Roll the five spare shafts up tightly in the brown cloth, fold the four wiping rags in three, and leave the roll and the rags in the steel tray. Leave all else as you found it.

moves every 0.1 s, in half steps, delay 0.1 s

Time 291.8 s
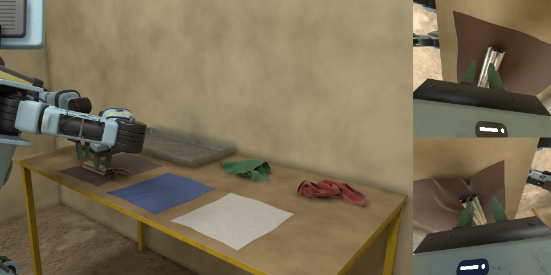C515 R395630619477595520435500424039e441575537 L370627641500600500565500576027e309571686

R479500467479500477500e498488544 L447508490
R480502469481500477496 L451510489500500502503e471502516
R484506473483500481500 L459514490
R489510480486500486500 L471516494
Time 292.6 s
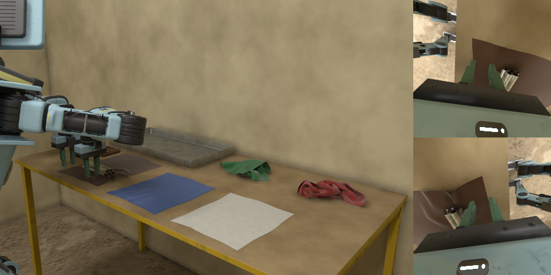C515 R389635610500600500434500425030e439573550 L356634638500600500565500576030e300574690

R500516500 L500516500
R500510500 L500510500
hold
L500502500
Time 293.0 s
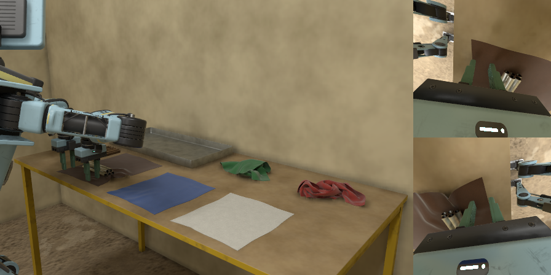C515 R389638610500600500434500425030e439575550 L356637638500600500565500576030e299576690

R500500500
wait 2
R502502502 L500502500
R505506505 L498506500
R507510509 L498512498
R507514509 L498514498
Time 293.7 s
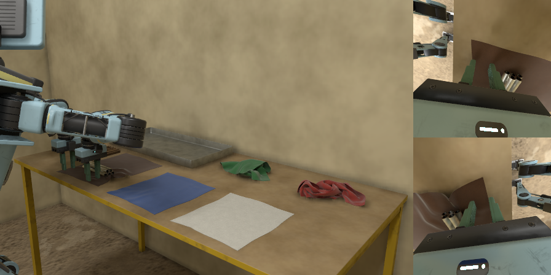C515 R389638610500600500434500424030e439575550 L356638638500600500565500576030e299577690

R505512507 L498512498
R504510503 L500510500
R500506500 L500508500
R500506500
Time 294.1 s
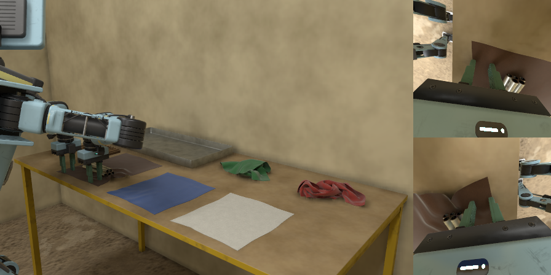C515 R391641612500600500434500425030e438577551 L355640638500600500565500576030e299578689

L500502500
hold
hold
R500504500500500500497
L500502500
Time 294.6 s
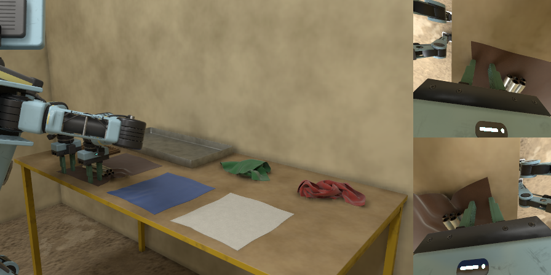C515 R391641612500600500434500425030e438577551 L355641638500600500565500576030e299579689

hold
hold
R502504500500500500497 L500502500500500500494
R502504502 L502502502
R504504503500500498494 L504504503500500500492
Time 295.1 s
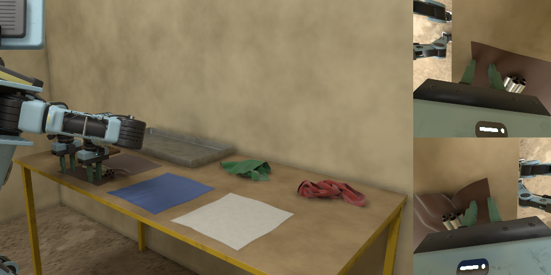C515 R391641612499600500435499424025e438577551 L355641638500600500565500576024e299579689

R503504505 L503504505
R505504505500500500496 L503502505500500500497
R505504505 L505504507
R505504505500500500495 L505504507500500500494
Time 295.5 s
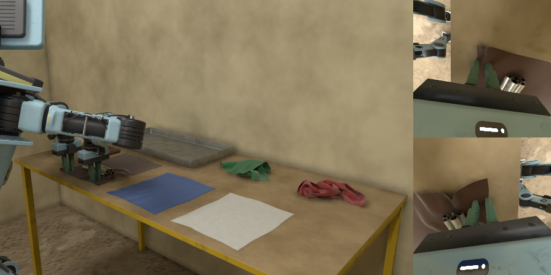C515 R391641612500600500435500424015e438577551 L356641638500600500565500576015e299579689

R505504505
R505504505500500500497 L503504507500500500497
R506504503 L505504507
R506504503500500498495 L505504507
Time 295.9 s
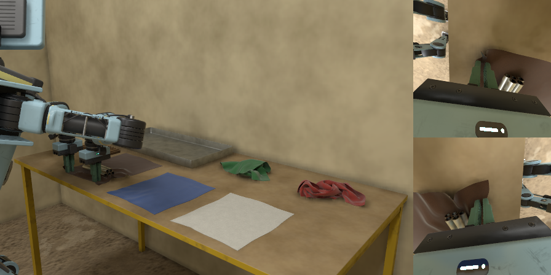C515 R392641613499600500435499424006e438577551 L357641639500600500565500576009e299579689

R505504505 L503504507
R505504505 L503504507
L503504507
R504504503
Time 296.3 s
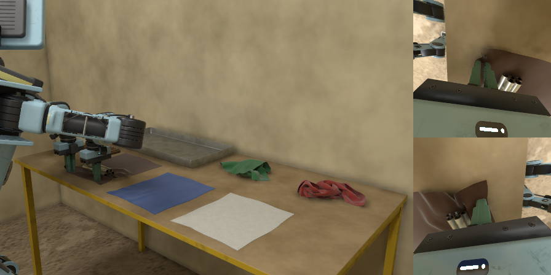C515 R392641614500600500435500424000e438577552 L357641640500600500565500576009e299578689

hold
hold
hold
R500504498
R497504493
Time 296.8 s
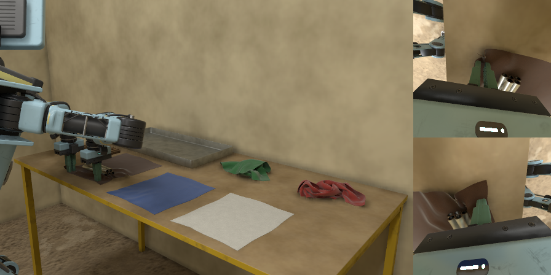C515 R393641614500600500435500424000e438576552 L358641640500600500565500576009e299578689

R494504489
R490504486
R488504484
R488504484
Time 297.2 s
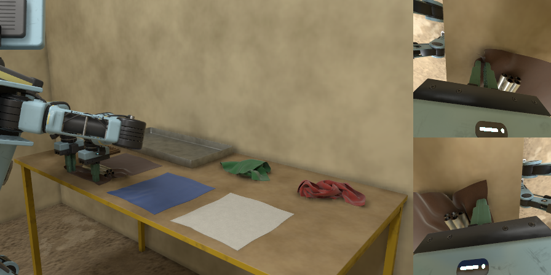C515 R391641612500600500435500424000e438577551 L358641640500600500565500576009e299578689

R490502486
R492502489
R495498493
R500494498500500502510
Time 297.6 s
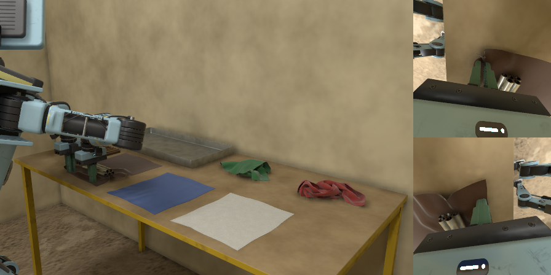C515 R389641610500600500435500424000e438577550 L358641640500600500565500576009e299578689

R504492503
R505494505500500500523
R507496507
R509498509500500500514
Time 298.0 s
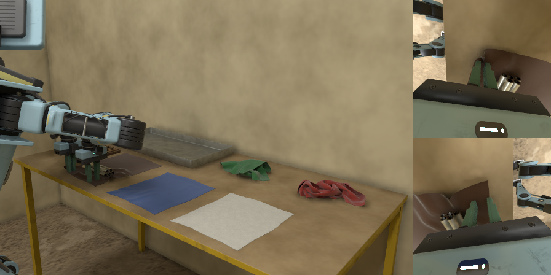C515 R390639610500600500435500424023e439577550 L358641640500600500565500576009e299578689

R509500507
R509502507500500500508
R507504507e501492504
R505504505e499494504
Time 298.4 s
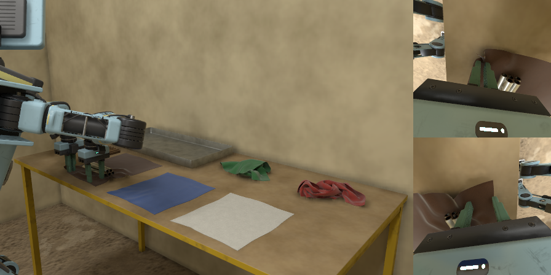C515 R391640612500600500435500424045e439576550 L358641640500600500565500576009e299578689

R504506503
R502508502
R500510500
R500506500
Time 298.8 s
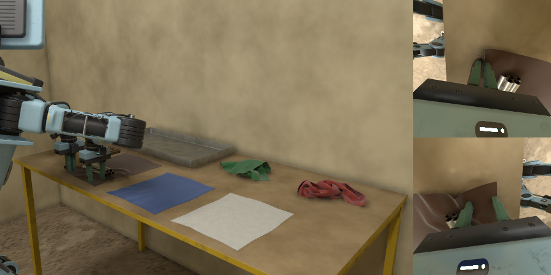C515 R392641612500600500435500424045e438576551 L358641640500600500565500576009e299578689

hold
hold
R500506500500500500496
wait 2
R502506500
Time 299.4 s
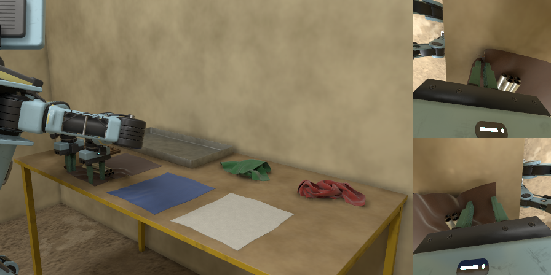C515 R392641612500600500435500424041e438576551 L358641640500600500565500576009e299578689

R502506502500500500494
R504506503
R504506503500502498495
R505506505
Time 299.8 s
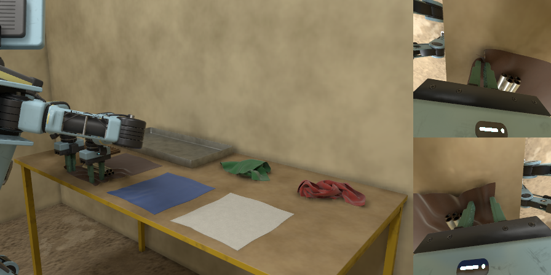C515 R392641613500600500435500424030e438576551 L358641640500600500565500576009e299578689

R505506505500500500495
hold
R504506503500500500495
R506506503
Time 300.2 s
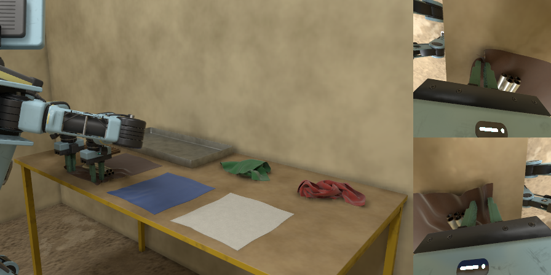C515 R393641613500600500435500424021e438576551 L358641640500600500565500576009e299578689

R506506503500500498495
R505506505
R505506505500500500494
hold
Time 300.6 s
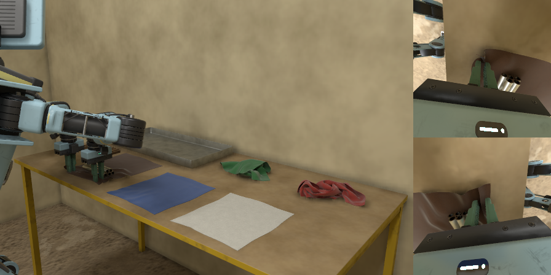C515 R393641614500600500435500424011e438576551 L358641640500600500565500576009e299578689

R506506503500500500497
R506506503
R506506503500500498497
R506506503
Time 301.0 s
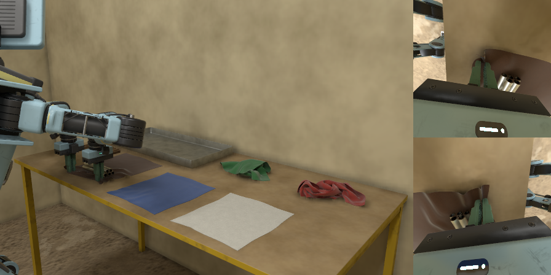C515 R394641615500600500435500424002e438576552 L358641640500600500565500576009e299578689

R504506503500500500504
hold
hold
R502506500500502500495
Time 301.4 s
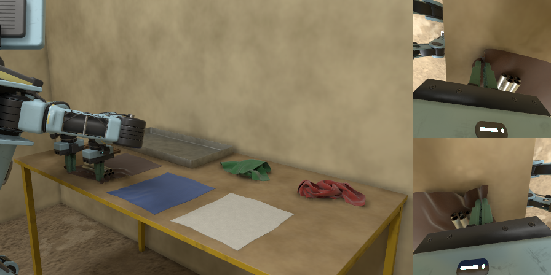C515 R394641615500600500435500424002e438576552 L358641640500600500565500576009e299578689

hold
R504506501
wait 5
R502504500 L502500502
R502500500 L502498502
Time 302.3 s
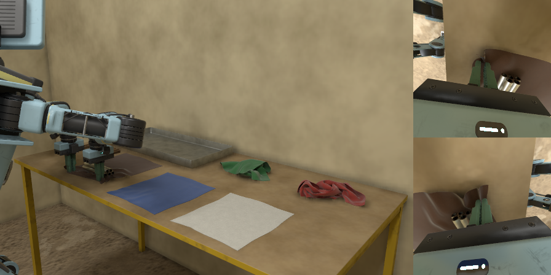C515 R394641615499600500435500424002e438576552 L358641640500600500565500576009e299578689

R502494500 L502492502
R502490500 L502488502
R502486500 L503484505500500500495
R502486502 L503484505
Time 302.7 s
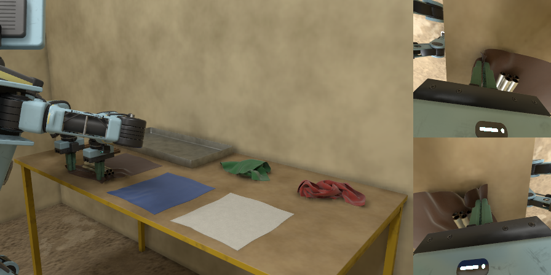C515 R395640616500600500434500425002e438575552 L358639640500600500565500576005e299577690

R501486504 L505484505
R503488505 L507486507
R503488505 L507486507
R503490505 L507486507
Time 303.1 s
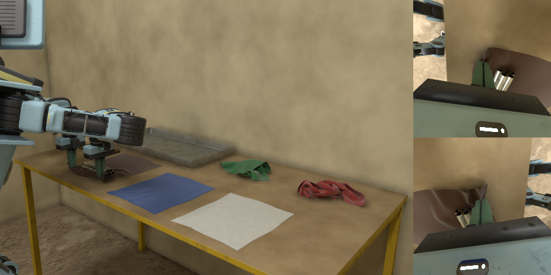C515 R395637616500600500434500424002e439574552 L359636642500600500565500576002e299576690

R503490505 L507486509
R505490505 L508488511
R505492505 L508488511
R507492507 L509490509e502486502
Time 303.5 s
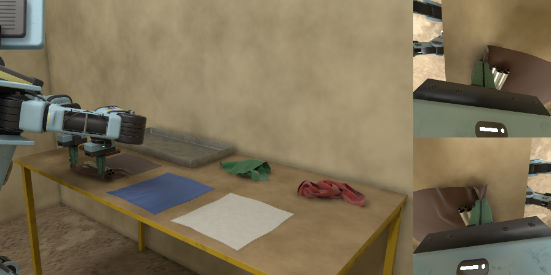C515 R396634617499600500434500425002e439573552 L361633644500600500565500576002e300574690

R507492507 L511490510
R507492509 L510492512
R505494509 L510492512
R507494509 L510494514
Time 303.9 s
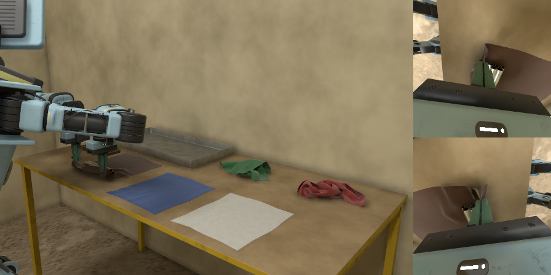C515 R398633619500600500434500424002e439572553 L363630646500600500565500576002e300572690

R507494507 L510494512
R507494507 L508496511
L507496509
R503498505 L505498507
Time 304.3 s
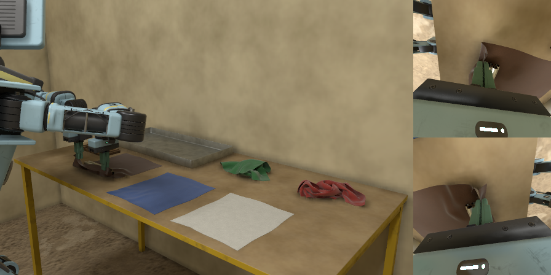C515 R399631620499600500434500424002e439571553 L365629648499600500565500576002e301571690

hold
hold
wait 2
L502500500
R502500502 L504500503
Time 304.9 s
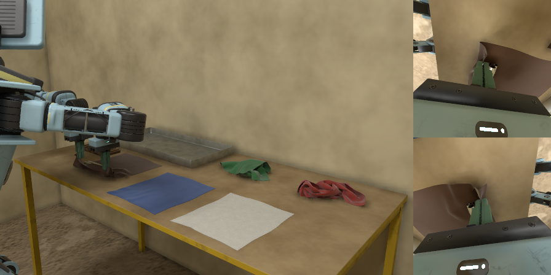C515 R399631621499600500434500424002e439571554 L365629649500600500565500576002e301571690

R505500505 L505502507
R507500507 L507502509
R507502507 L509502509
R507502509 L509502509
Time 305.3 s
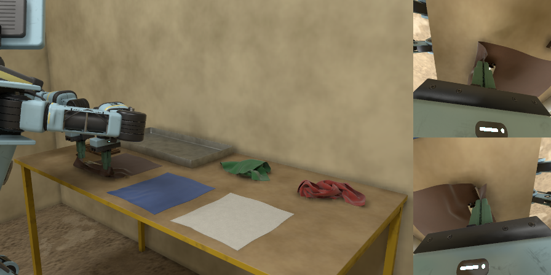C515 R400631622499600500434500425002e439571554 L367629651500600500565500576002e301571690

R507502509 L509504509
R507502507500500498500 L508506511
R505502507 L507506509
R505504507 L505506507
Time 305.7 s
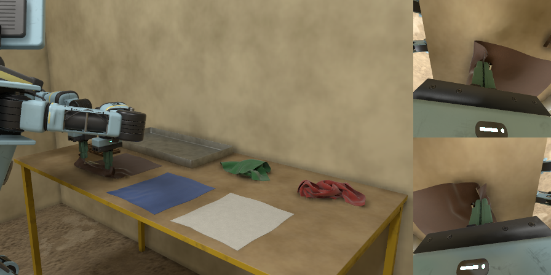C515 R402632624500600500434500424002e438571555 L368630653500600500565500576002e301571690

R507506507 L505508507
R507506505 L507508509
R505504505 L507506507
R503504507 L505506507
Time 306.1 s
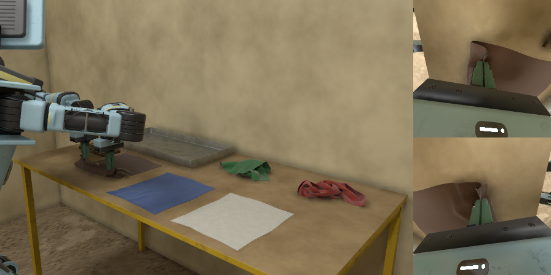C515 R403633625500600500435500424002e438572556 L370631654500600500565500576002e302572690

R503504505 L503506505
R504504503 L503504505
hold
hold
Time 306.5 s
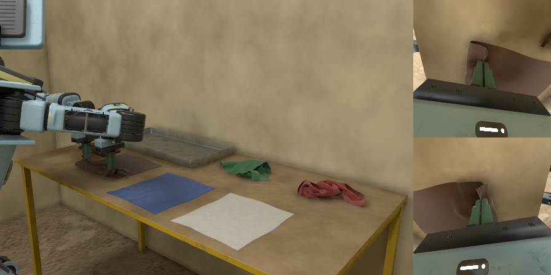C515 R403633626500600500435500424002e438572556 L371632655500600500565500576002e302572689

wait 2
R502502500 L502500502
R502500500 L503500505
L505500507
R500500500 L505500505
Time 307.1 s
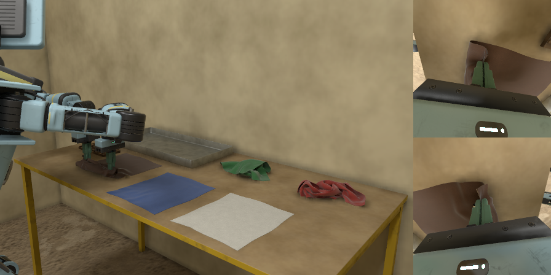C515 R404633626500600500435500424002e438572556 L371632656500600500565500576002e302572689

R500498500 L504500503
L502502502
hold
hold
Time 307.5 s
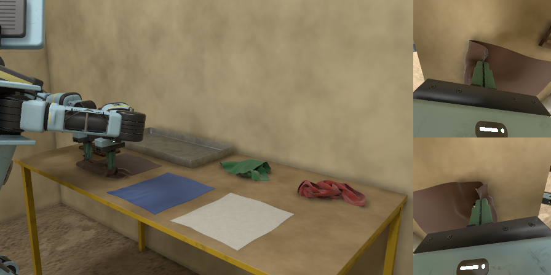C515 R404633626500600500435500424002e438572556 L372632656500600500565500576002e302572689

L500500500
L500500500500500498510
L500500500500500498505
L502500502500500500503
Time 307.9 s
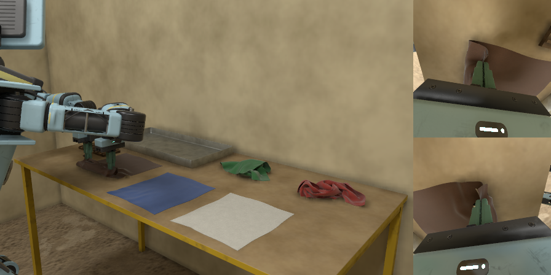C515 R404633626500600500435500424002e438572556 L372632656500600500565500576008e302572689

L503500505
L505498505500500500508
L503498505
L503500505500500500507
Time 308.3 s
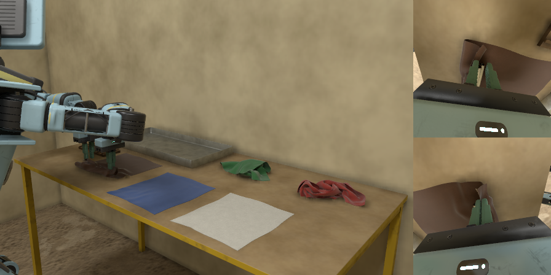C515 R404633626500600500435500424002e438572556 L372632657500600500565500576019e302572689

L503500505
L506500503500500500507
L505498505
L503498505500500500508
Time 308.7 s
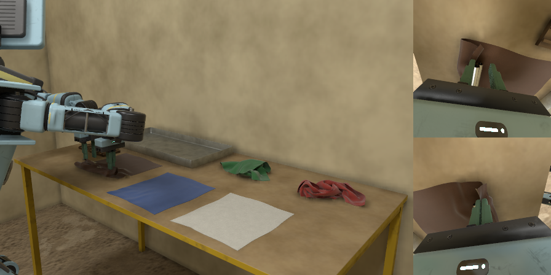C515 R404633626500600500435500424002e438572556 L373632658500600500565500576033e303572689

L503500505
L503500505500500500503
L503500505
hold
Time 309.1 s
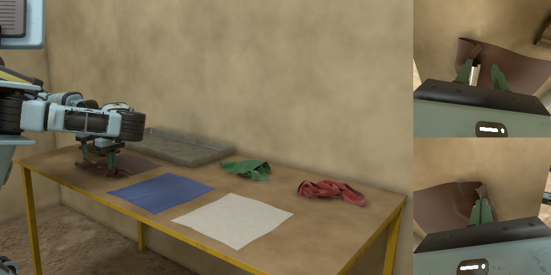C515 R404633626500600500435500424002e438572556 L374632659500600500565500576044e303572689

L502500502
hold
hold
hold
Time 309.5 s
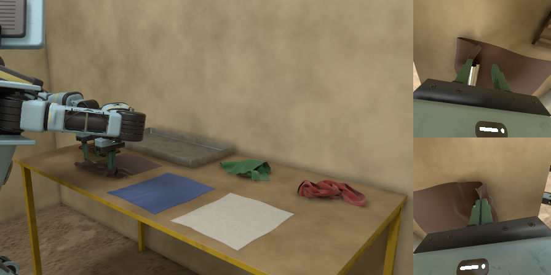C515 R404633626500600500435500424002e438572556 L374632659500600500565500576044e303572689

L500494500
L500488498
L502480498
L502476498
L502474498e506480501
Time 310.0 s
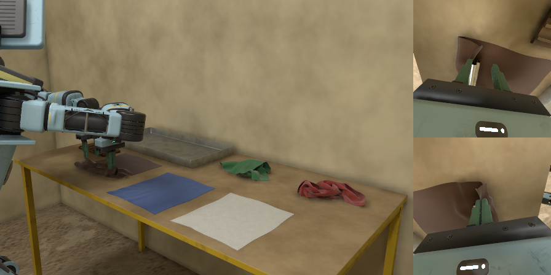C515 R404633626500600500435500424002e438572556 L375629659500600500565500576044e304570689

Re502494500 L503474496
L505472497
L502474498
L502478498
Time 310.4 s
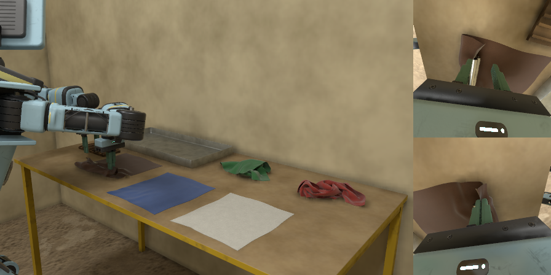C515 R404633626500600500435500424002e438571556 L375624659500600500565500576044e304567689

L502486498
L502492500
L500498500
hold
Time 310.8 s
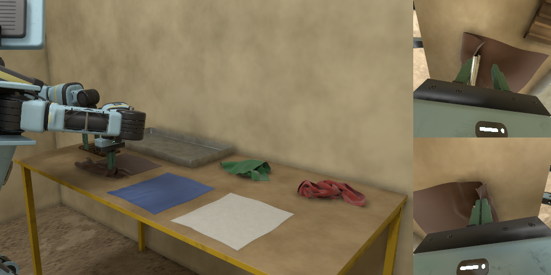C515 R404633626500600500435500424002e438571556 L376620658500600500565500576044e305565689

hold
L501502496
L499504490500502500505
L499506480
L498510473500500500504
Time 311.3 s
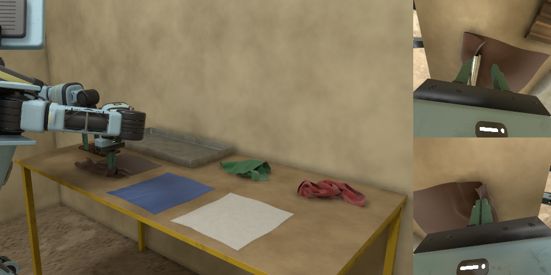C515 R404633626500600500435500424002e438571556 L375621657500600500565500576048e305566689

L498512469
L500512470500500500503
L500512470
L498510471
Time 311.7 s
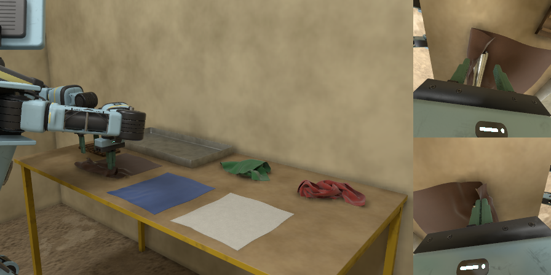C515 R404633626500600500435500424002e438571556 L375623651500600500566500576055e307567688

L499508478
L500504486
L499502494
hold
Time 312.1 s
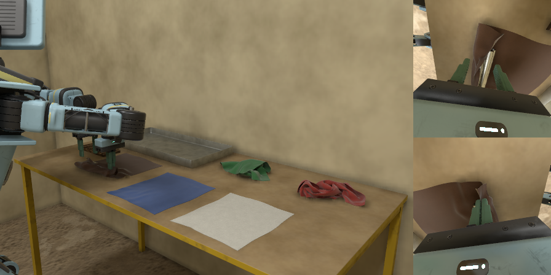C515 R404633626500600500435500424002e438571556 L375625647500600500566500576055e309569686

hold
hold
L502506498500500500497
L503512496500500500490
L505518493
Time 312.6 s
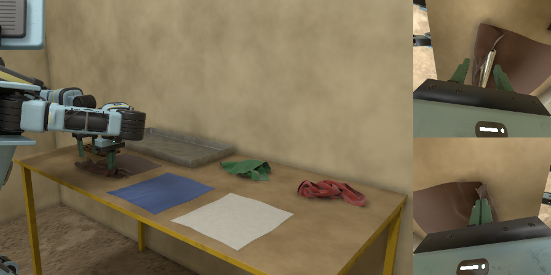C515 R404633626500600500435500424002e438571556 L375625646500600500566500576054e309569686

L505520493500500500493
L505522491
L505522493500500500493
L505518495
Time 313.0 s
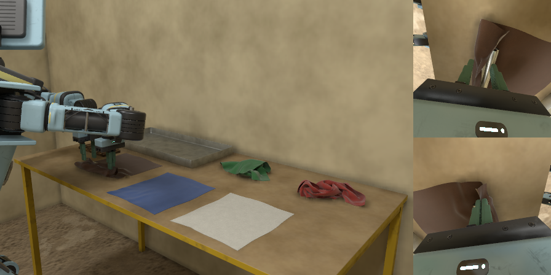C515 R404633626500600500435500424002e438571556 L376630644500600500566500575031e311572685

L504510499e505498497
hold
hold
hold
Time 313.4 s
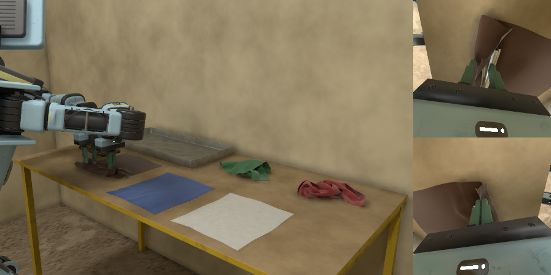C515 R404632626500600500434500424002e438571556 L377632644500600500566500575031e311572684

L500500500500500500493
hold
hold
hold
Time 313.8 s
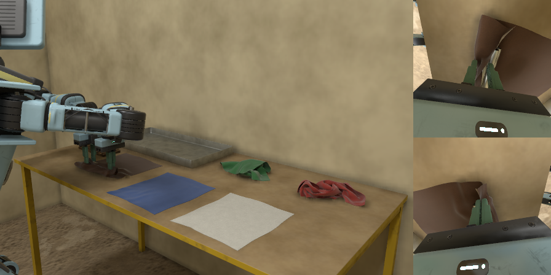C515 R404633626500600500435500424002e438571556 L377632644500600500566500575024e311572684

L500500500500500500493
hold
hold
hold
